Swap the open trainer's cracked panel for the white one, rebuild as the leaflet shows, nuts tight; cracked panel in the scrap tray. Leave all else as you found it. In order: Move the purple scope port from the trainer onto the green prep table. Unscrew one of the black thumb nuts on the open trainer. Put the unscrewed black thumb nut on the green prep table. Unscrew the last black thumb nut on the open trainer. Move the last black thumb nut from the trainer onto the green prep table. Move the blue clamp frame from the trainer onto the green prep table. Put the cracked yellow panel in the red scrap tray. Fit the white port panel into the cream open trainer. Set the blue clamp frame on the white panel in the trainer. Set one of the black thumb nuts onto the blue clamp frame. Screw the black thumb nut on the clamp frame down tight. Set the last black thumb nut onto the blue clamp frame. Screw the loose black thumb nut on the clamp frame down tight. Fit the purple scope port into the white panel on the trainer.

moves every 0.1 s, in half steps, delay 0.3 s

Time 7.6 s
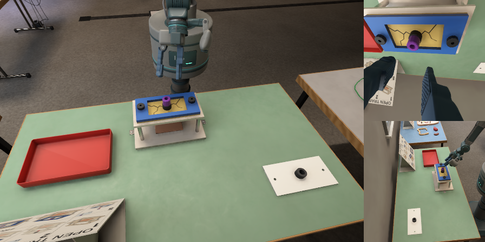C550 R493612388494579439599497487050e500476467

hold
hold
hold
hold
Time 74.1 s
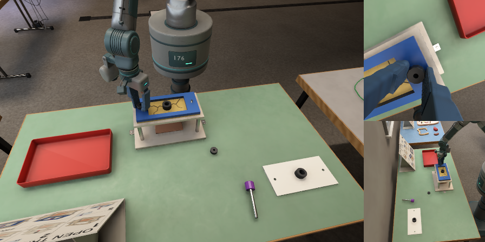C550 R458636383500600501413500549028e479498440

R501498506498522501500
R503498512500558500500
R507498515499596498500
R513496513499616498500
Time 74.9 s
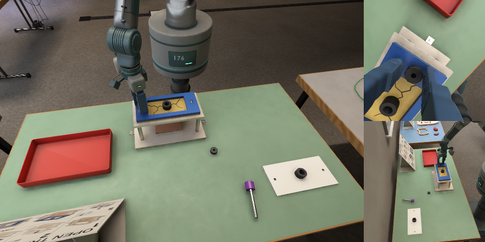C550 R460636385500600500473500596038e480496442

R518496495500620498500
R516496492499620498500
R514498489499620498500
R512498486499620499500
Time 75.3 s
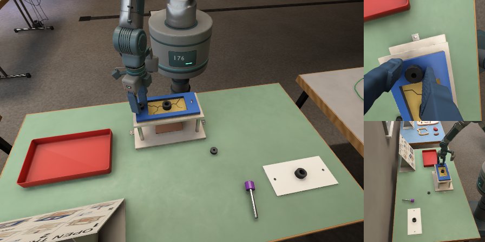C550 R464636385500600500554500584038e482496441

R507498486501618498500
R504496484501618498500
R500498486500620498500
R496498484498620500500
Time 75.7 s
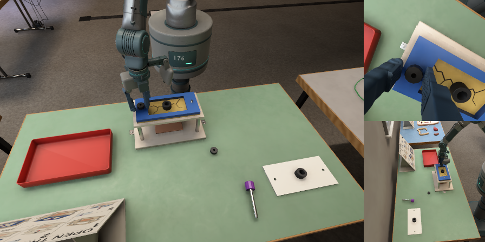C550 R466636382500600500599500517038e483497440

R493498487500620500500
R489496487500620500500
R487496490499620498500
R485498496498618499500
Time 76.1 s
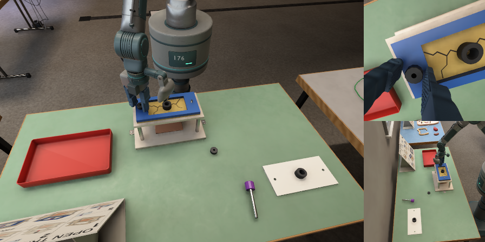C550 R465636378500600500579500438038e482499438

R485498499500618500500
R483496501500620500500
R484496505500620500500
R485496510500620500500
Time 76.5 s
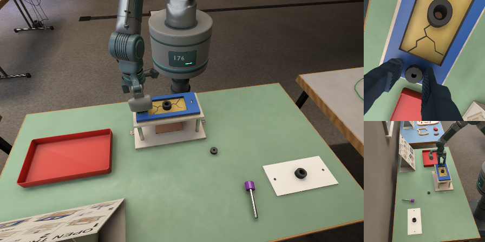C550 R462636377500600500507500400038e481500438

R488498513500620500500
R491498515500620500500
R493498518500618500500
R498496518500618500500
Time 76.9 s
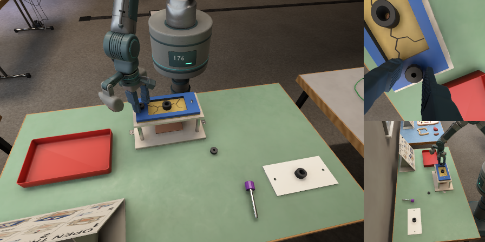C550 R458636378500600500431500428038e479500438

R504498517500612500500
R506498511500574500500
hold
hold
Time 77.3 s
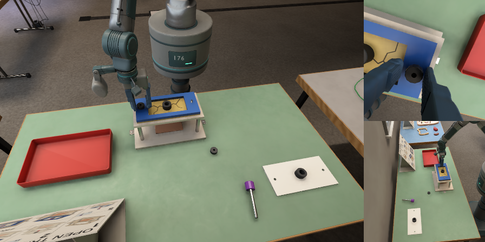C550 R457636381500600500400500501038e478499440

hold
R502496502500492500462
R502496500500478500500
R503496496500442502500
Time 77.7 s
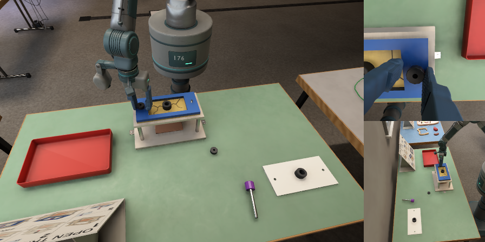C550 R458636381500600500401500514038e478498440

R503496492500406502500
R506496488500384500500
R509496490500380500500
R510496492499380502500
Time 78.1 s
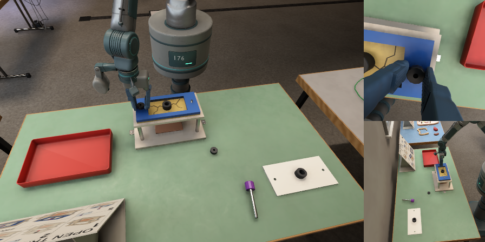C550 R458636380500600500402500478028e479499439

R512496494499382502500
R516496497500380500500
R515496498500380500500
R515496502498380501500
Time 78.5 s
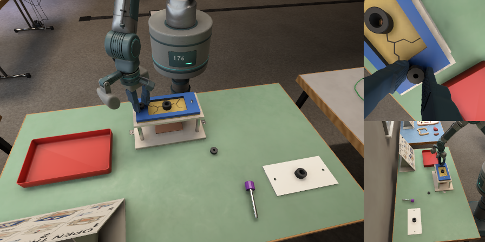C550 R460636378500600500451500413028e480500438

R516496505498380500500
R515496508500380500500
R513496511500380500500
R511496513500382500500
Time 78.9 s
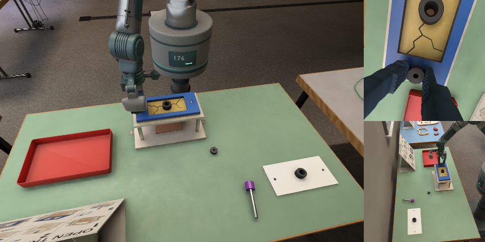C550 R463636378499600500532500405028e481499438

R509498514500382500500
R506498515500380500500
R503498516501380502500
R499498516500380502500
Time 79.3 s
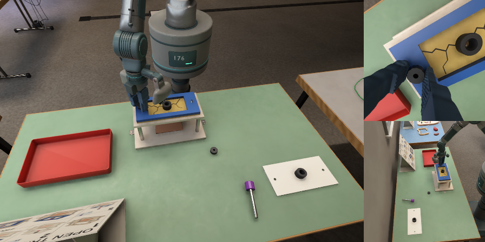C550 R465636379500600500591500459028e482498439

R496498516500380502500
R495498515500380502500
R492498514501380503500
R489498512500380503500
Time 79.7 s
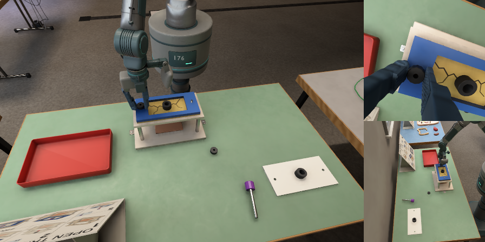C550 R465636382501600500591500541028e482497440

R488498508500380503500
R487496505498380504500
R486496502497380505500
R486496499498380504500
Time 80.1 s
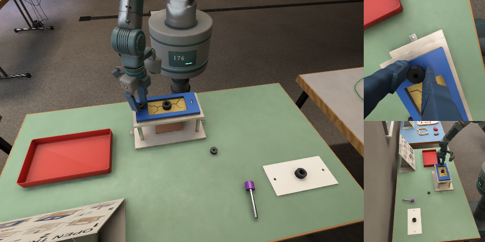C550 R463636384501600500531499595028e480497441

R488496497498382504500
R489496494497382501500
R491496492497388501500
R496496496497426500500
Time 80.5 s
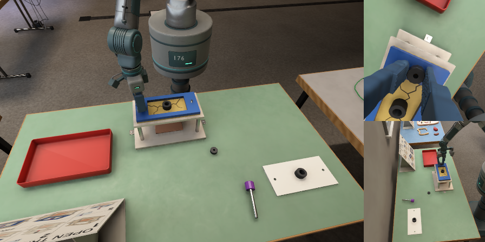C550 R460636384500600501450499587028e479497441

R499498498497470502500
hold
hold
R500498504499508498510
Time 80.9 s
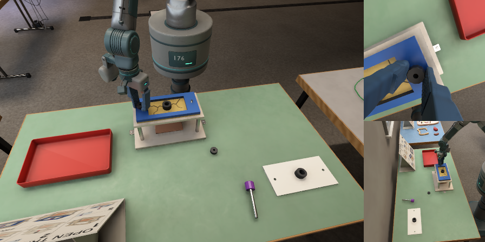C550 R458636383500600500413500549028e479498441

R501498506499522498500
R504498511499560498500
R509496513500598500500
R514496514500622500500
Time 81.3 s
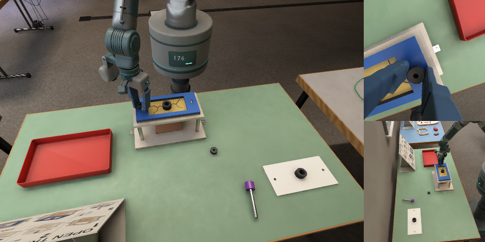C550 R458636383500600500416500554038e479497441

R520496511501626498500
R521498506501626498500
R520498501500626498500
R518498498500626500500
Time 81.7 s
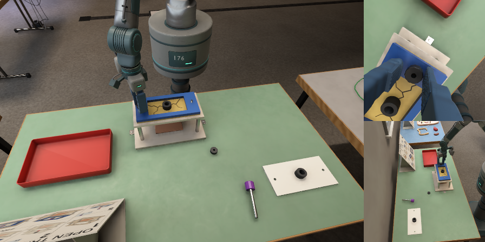C550 R460636385500600500476500597038e480496442

R517496495500626500500
R517496490499626498500
R515498487499626498500
R510498485498626499500
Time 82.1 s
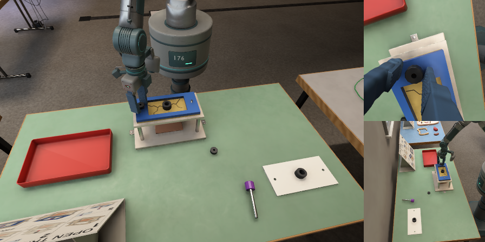C550 R464636384499600500560500580038e482496441

R504498484501624498500
R501496484501624498500
R497498484500626498500
R496498485498626500500
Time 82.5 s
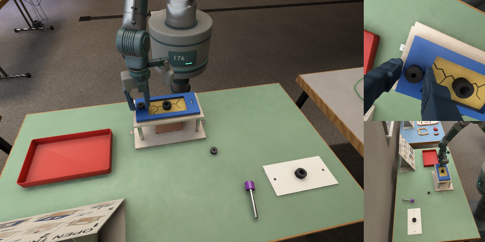C550 R466636381500600500600500506038e483497440

R491498488498626501500
R487496492498624501500
R484496499499618499500
R490496501498578499500
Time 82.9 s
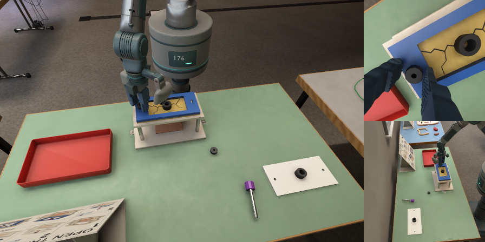C550 R464636378500600500568500427038e482499438

hold
R502498502
R502498502
hold
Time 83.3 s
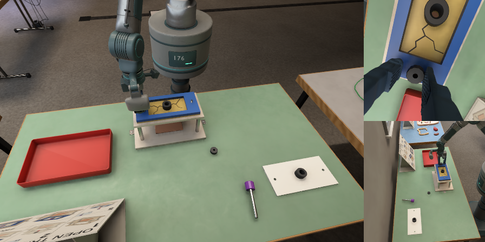C550 R462636377500600500518500402038e481499438

R502498502500496500462
R503498505500488500500
R505498505500460500500
R510498509500418502500
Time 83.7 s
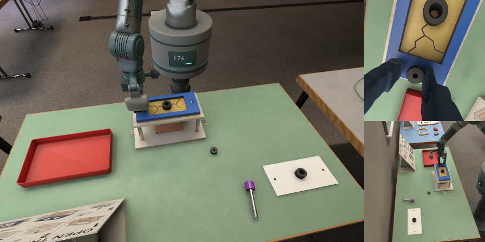C550 R462636377500600500519500402038e481499438

R513496511499386502500
R513496514502376501500
R510498516502374501500
R506498518501374502500
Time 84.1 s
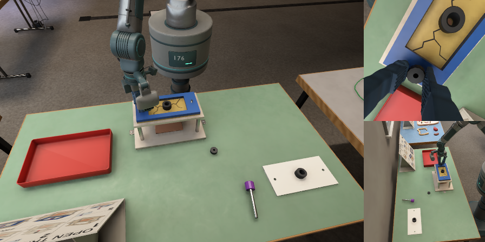C550 R464636378500600499563499423028e482499439

R504498518502374504500
R500498518501374504500
R496496518500374504500
R492496517501374504500
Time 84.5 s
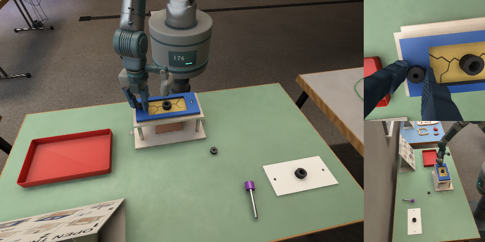C550 R465636381501600499600499499028e482497440

R489496515500374504500
R489494511499374504500
R486492509498374504500
R485492505497374504500
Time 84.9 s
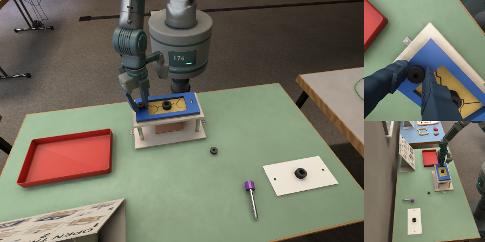C550 R464636384501600500564499577028e481496441

R488492503499400502500
R494496500500446502500
hold
hold
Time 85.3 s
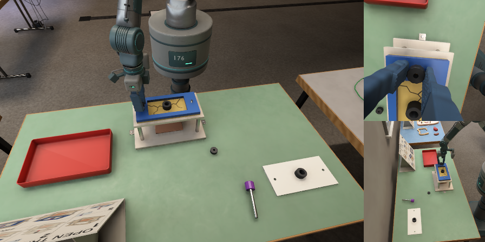C550 R461635385500600500487500599028e480496442

hold
R502476502
R495456505500502500500
R467456520500510500500
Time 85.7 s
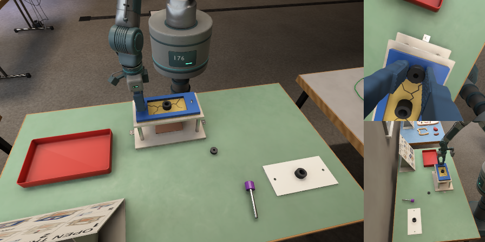C550 R461635384500600500480500598028e480496442

R433476537500516500500
R410500548500522500500
R402518550500524500500
R408544548500522500500
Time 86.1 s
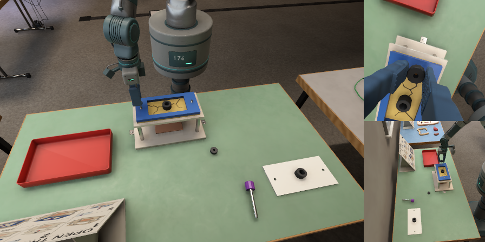C550 R454628388500600500486500599028e478492447

R417564543502520502500
R433584536502516502500
R448596528500514502500
R459604521498510502500
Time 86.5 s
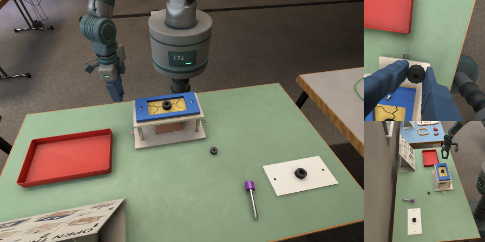C550 R436636397501600500501500600028e466496448

R467606518498508502500
R473600516500506502500
R481588514500506502500
R491564509
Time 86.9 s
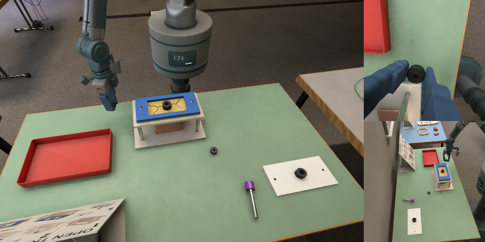C550 R426657401501600500509500600028e454510442

R496542504
R500520502
hold
hold
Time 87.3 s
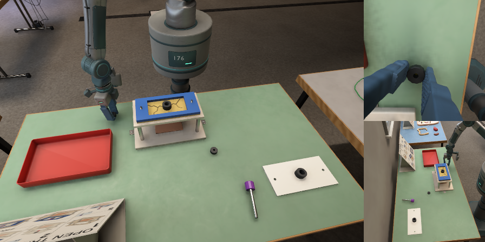C550 R423671403500600500511500599028e449521437

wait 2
R502496502500500502534
R502494502
R502476504
R503454508500502502500
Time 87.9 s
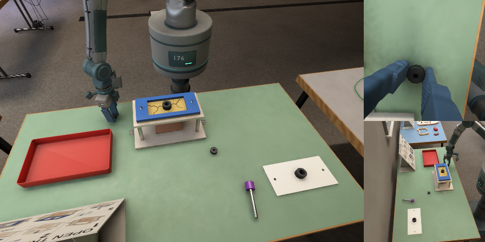C550 R423673403500600500511500599028e449522437

R510426503495514509500
R520410496489528513500
R530398485480544515500
R535398481475552515500
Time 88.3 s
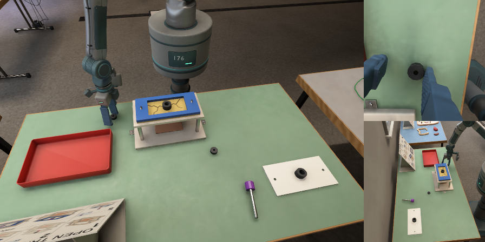C550 R423667404498600500512500599062e452515440

R536412481472550510500
R535432481473542502500
R532444483472538499500
R543444478470540493500
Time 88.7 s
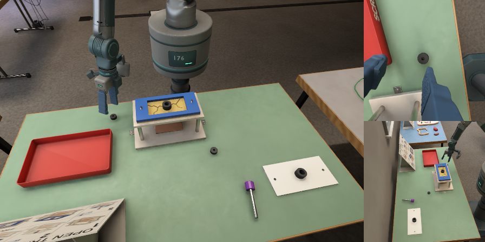C550 R429647400485598488541517590062e464498447

R566438468460548484500
R576444464458550477500
R567464471466538477500
R558484476476526476500
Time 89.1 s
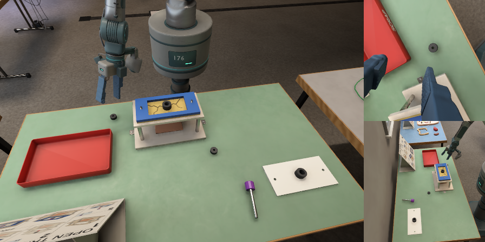C550 R436636396482595473564532570062e472489454

R551492479481520475500
R551490480483520476500
R562490473480522468500
R580492466478528455500
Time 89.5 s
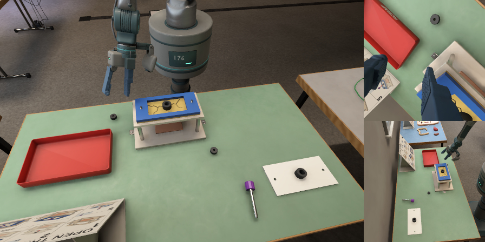C550 R449629389487589457584533543062e477486456

R583496466480526452500
R570498472487518458500
R543498484492510472500
R520498494
